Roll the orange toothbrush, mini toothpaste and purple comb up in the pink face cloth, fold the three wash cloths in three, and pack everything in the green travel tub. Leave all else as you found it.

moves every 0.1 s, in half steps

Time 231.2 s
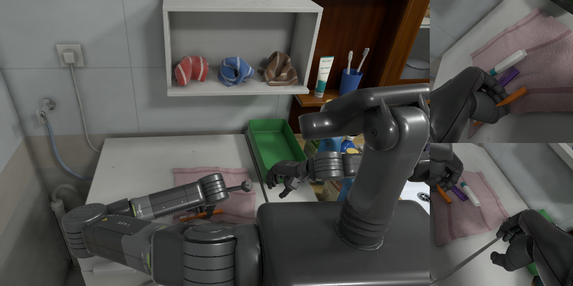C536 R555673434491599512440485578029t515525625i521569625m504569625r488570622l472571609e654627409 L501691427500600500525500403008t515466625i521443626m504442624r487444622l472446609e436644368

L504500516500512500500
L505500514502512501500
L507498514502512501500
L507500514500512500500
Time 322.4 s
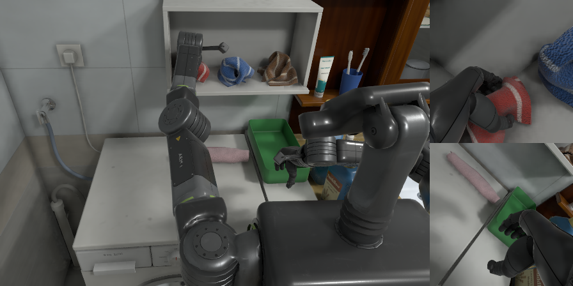C536 R560663439498600510475490596060t515509624i521584625m504585625r487584622l473586610e646627413 L486613524498594535506535407060t515485624i521401626m504420625r488420621l473425609e487600409

Lt500497501m500505500r500505500l500505500
Lt500497500m500505500r500505500l500505500
Lt500497500m500505500r500505500l500505500
Lt500496500m500505500r500505500l500505500
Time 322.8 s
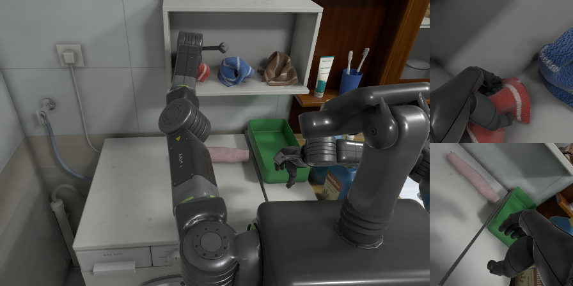C536 R560663439498600510475490596060t515509624i521584625m504585625r487584622l473586610e646627413 L486613524498594535506535407054t515482625i521401626m504425625r488426621l473430609e487600409

Lm500505500r500505500l500505500
Lt500496500m500505500r500505500l500505500
Lt500495500m500505500r500505500l500505500
Lm500505500r500505500l500505500
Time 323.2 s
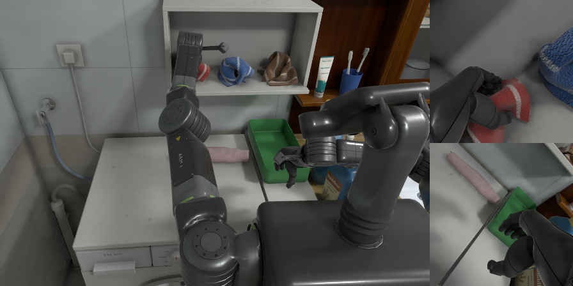C536 R560663439498600510475490596060t515509624i521584625m504585625r487584622l473586610e646627413 L486613524498594535506535407048t515478625i521401626m504430625r488432621l473437609e487600409

Lt500495500m500505500r500505500l500505500
Lt500495500m500506500r500505500l500505500
Lt500494500m500506500r500505500l500505500
Lt500494499m500506499r500505500l500505500
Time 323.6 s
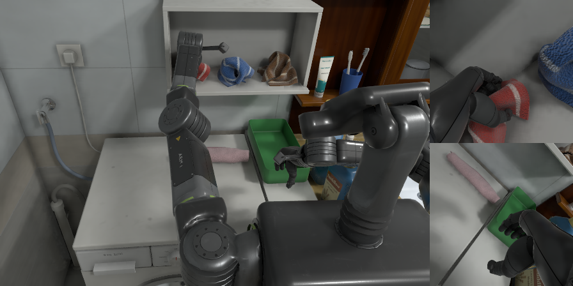C536 R560663439498600510475490596060t515509624i521584625m504585625r487584622l473586610e646627413 L486613524498594535506535407042t516474625i521401626m504435626r488438622l473443609e487600409

Lt499493499m500507499r500505500l500505500
Lt499493499m500507499r500505500l500505500
Lm500507499r500505500l500505500
Lt500496498i500497499m500503498r499494501l498497501
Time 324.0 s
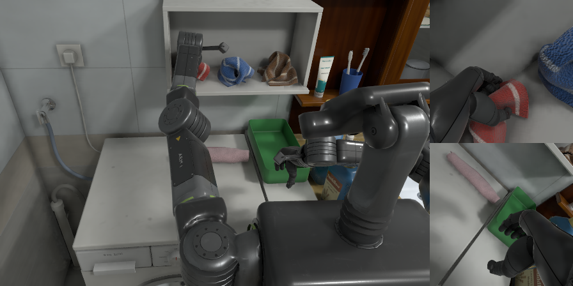C536 R560663439498600510475490596060t515509624i521584625m504585625r487584622l473586610e646627413 L486613524498594535506535407038t515472625i521401626m504438627r488443622l472448609e487600409

Lt501487496i500503501m500506497r500481499l500476500
Lt501479493i500507501m500508496l501474500
Lt502477493i500508502m500510497
Lt501482494r500496500l501492499
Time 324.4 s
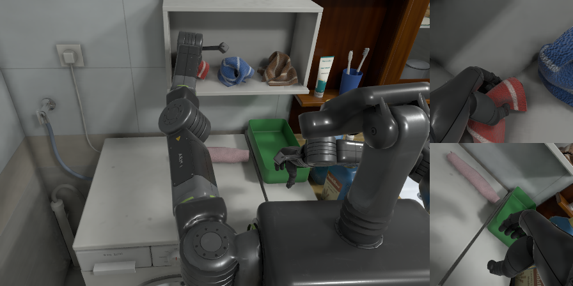C536 R560663439498600510475490596060t515509624i521584625m504585625r487584622l473586610e646627413 L486613524498594535506535407026t516463623i521407628m503437627r488425621l473425610e487600409

L502498494m501510496
L502500494i500503500
hold
hold
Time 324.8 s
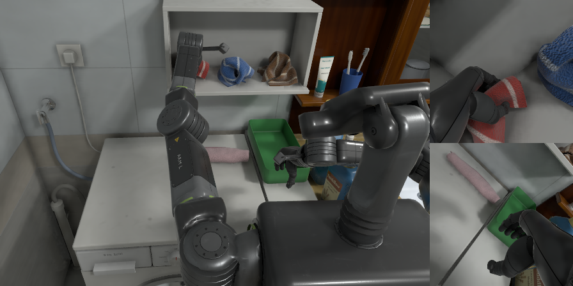C536 R560663439498600510475490596060t515509624i521584625m504585625r487584622l473586610e646627413 L486613523498594535506535407022t517461622i521413629m504436627r488424622l472422609e486601409

hold
L502500494
hold
hold
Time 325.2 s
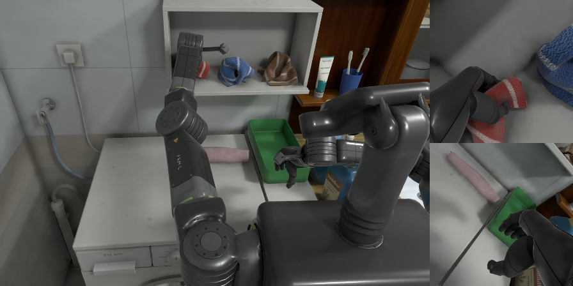C536 R560663439498600510475490596060t515509624i521584625m504585625r487584622l473586610e646627413 L486614523498594535506535407021t517461622i521414629m504436627r488424622l472422609e485602409

hold
L502500494
hold
hold
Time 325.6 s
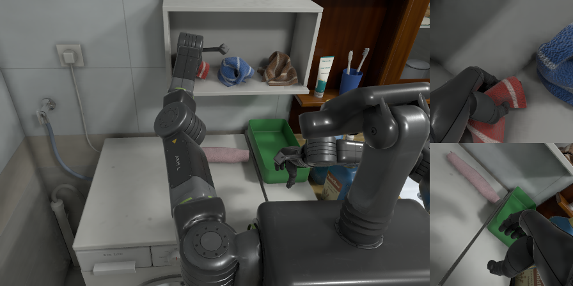C536 R560663439498600510475490596060t515509624i521584625m504585625r487584622l473586610e646627413 L486614523498594535506535407021t517461622i521414629m504436627r488424622l472422609e484602409

hold
L501500496
hold
L502500494
L502500494
hold
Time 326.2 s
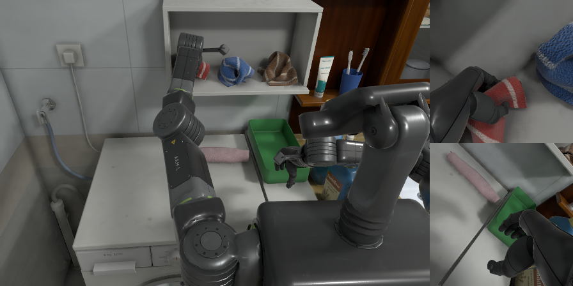C536 R560663439498600510475490596060t515509624i521584625m504585625r487584622l473586610e646627413 L486614523498594535506535407021t517461622i521414629m504436627r488424622l472422609e483603409

L501500496
hold
L501500496
hold
L502500494
hold
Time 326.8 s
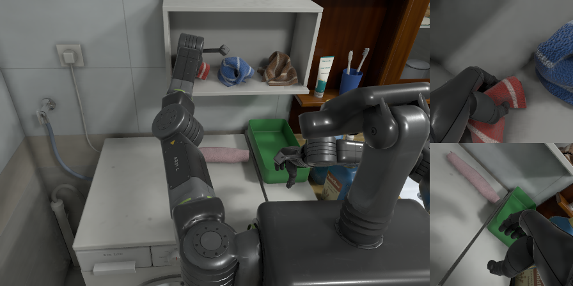C536 R560663439498600510475490596060t515509624i521584625m504585625r487584622l473586610e646627413 L487615522498594535506535407021t517461622i521414629m504436627r488424622l472422609e483604409

L499502496
hold
L501500496
hold
L502500494
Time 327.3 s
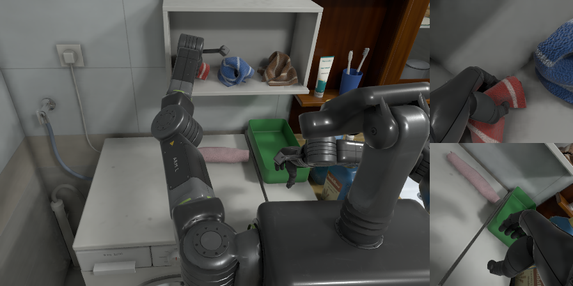C536 R560663439498600510475490596060t515509624i521584625m504585625r487584622l473586610e646627413 L487615522498594535506535407021t517461622i521414629m504436627r488424622l472422609e482604409

L502502494
hold
hold
hold
L502496494500500500500
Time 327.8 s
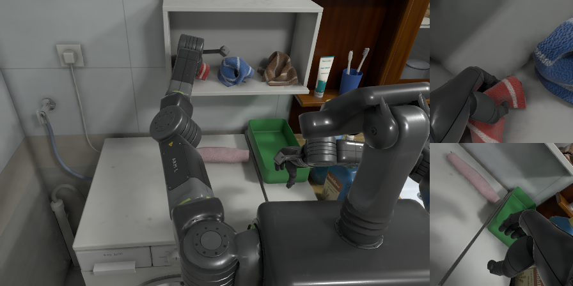C536 R560663439498600510475490596060t515509624i521584625m504585625r487584622l473586610e646627413 L487615522498593535506536407021t517461622i521414629m504436627r488424622l472422609e481605409

L501492490502500501500
L500482485506500500500
L499472479508500500500
L500466469510500501500
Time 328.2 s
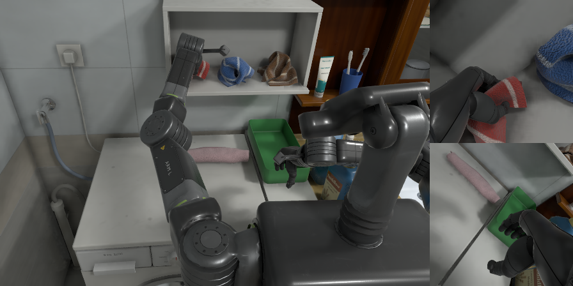C536 R560663439498600510475490596060t515509624i521584625m504585625r487584622l473586610e646627413 L486611519497592539506540408021t517461622i521414629m504436627r488424622l472422609e476607407

L501468457510500501500e441512479
L501474449
L501480440
L502488435498502499500
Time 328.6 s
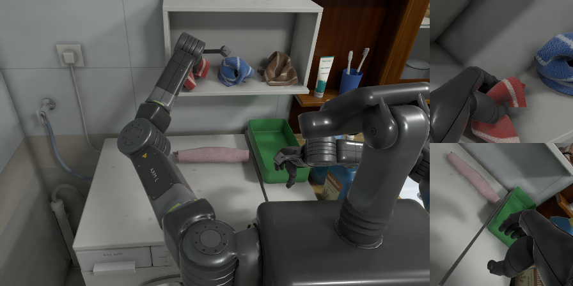C536 R559663439498599510475490596060t515509624i521584625m504585625r487584622l473586610e646627413 L487607508497590543505543410020t517460622i521414629m504435627r488424622l472422609e464610402

L503492433
L503494433496500499500
L501494432
L501494432496500499500
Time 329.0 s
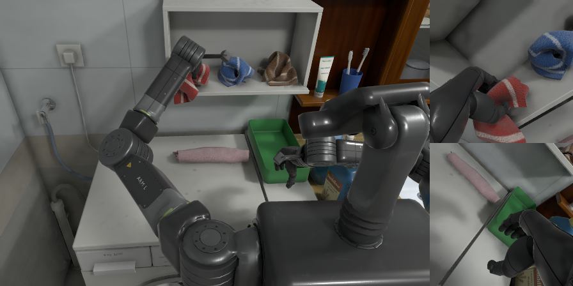C536 R559663439498600510475490596060t515509624i521584625m504585625r487584622l473586610e646627413 L487606494497591542505542409021t517460622i521414629m504435627r488424622l472422609e454613396

L501496432
L503494433496500499500
L503498433
L504504437496500501500e470502472
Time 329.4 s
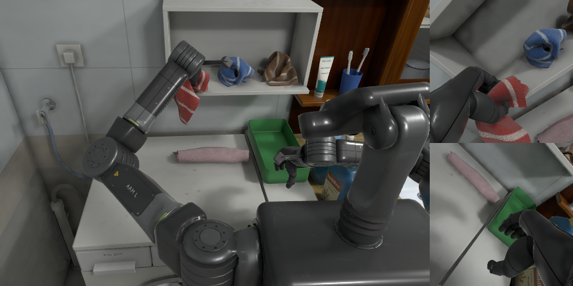C536 R559663439498600510475490596060t515509624i521584625m504585625r487584622l473586610e646627413 L487606480498592540506540409021t517460622i521414629m504435627r488424622l472422609e447615390

L503514441496500501500e472502472
L503524447494500500500
L504536453492500500500
L504544460492500498500
